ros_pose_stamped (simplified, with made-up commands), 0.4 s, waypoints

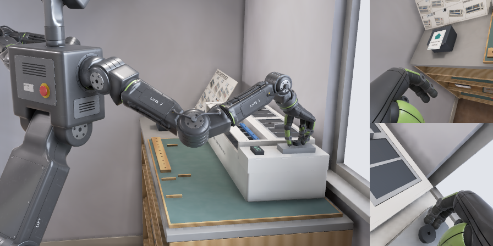R 416 -680 196, -2 0 -100, 91 -41 -2, 34, tips 15 22 125, 24 71 125, 7 71 125, -10 41 66, -21 39 59. L 409 249 249, 1 1 -100, -100 1 -1, 47, tips 15 -16 125, 24 -78 126, 6 -78 126, -10 -40 66, -21 -39 59. Base. Camera -948 -1238 639, 78 57 -26, 59 -80 1
right_pose: {position: {x: 0.4156, y: -0.6798, z: 0.1958}, orientation: {x: -0.839, y: -0.543, z: 0.009, w: 0.004}}
right_gripper: {position: 0.0335}
right_thumb: {thumb_x: 0.0150, thumb_y: 0.0224, thumb_z: 0.1246}
right_index: {index_x: 0.0242, index_y: 0.0708, index_z: 0.1252}
right_middle: {middle_x: 0.0066, middle_y: 0.0710, middle_z: 0.1254}
right_ring: {ring_x: -0.0097, ring_y: 0.0405, ring_z: 0.0656}
right_little: {little_x: -0.0215, little_y: 0.0390, little_z: 0.0589}
left_pose: {position: {x: 0.4094, y: 0.2490, z: 0.2492}, orientation: {x: -0.704, y: 0.710, z: -0.001, w: 0.004}}
left_gripper: {position: 0.0473}
left_thumb: {thumb_x: 0.0154, thumb_y: -0.0158, thumb_z: 0.1246}
left_index: {index_x: 0.0240, index_y: -0.0781, index_z: 0.1255}
left_middle: {middle_x: 0.0061, middle_y: -0.0783, middle_z: 0.1256}
left_ring: {ring_x: -0.0102, ring_y: -0.0404, ring_z: 0.0658}
left_little: {little_x: -0.0210, little_y: -0.0389, little_z: 0.0595}
base: {forward: 0.0000, left: 0.0000, turn_left: 0.000}

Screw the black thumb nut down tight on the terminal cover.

right_pose: {position: {x: 0.4157, y: -0.6810, z: 0.1965}, orientation: {x: -0.620, y: -0.785, z: 0.001, w: 0.003}}
right_gripper: {position: 0.0210}
right_thumb: {thumb_x: 0.0151, thumb_y: 0.0296, thumb_z: 0.1246}
right_index: {index_x: 0.0232, index_y: 0.0648, index_z: 0.1253}
right_middle: {middle_x: 0.0066, middle_y: 0.0649, middle_z: 0.1254}
right_ring: {ring_x: -0.0097, ring_y: 0.0405, ring_z: 0.0660}
right_little: {little_x: -0.0214, little_y: 0.0391, little_z: 0.0599}
left_pose: {position: {x: 0.4096, y: 0.2486, z: 0.2493}, orientation: {x: -0.704, y: 0.710, z: -0.001, w: 0.004}}
left_thumb: {thumb_x: 0.0153, thumb_y: -0.0154, thumb_z: 0.1245}
left_index: {index_x: 0.0240, index_y: -0.0786, index_z: 0.1255}
left_middle: {middle_x: 0.0060, middle_y: -0.0790, middle_z: 0.1257}
left_ring: {ring_x: -0.0103, ring_y: -0.0405, ring_z: 0.0657}
left_little: {little_x: -0.0206, little_y: -0.0389, little_z: 0.0594}
base: {forward: -0.0002, left: -0.0001, turn_left: 0.000}
